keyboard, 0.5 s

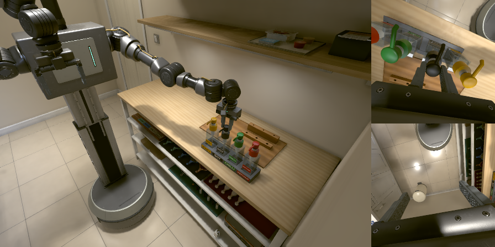R -441 308 636, 0 100 0, 75 0 66, 110. L 194 606 753, 1 100 0, -76 1 65, 30. Base. Camera 819, -1 61 79, 100 2 0

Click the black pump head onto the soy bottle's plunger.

L> d1 f8 w1 x9
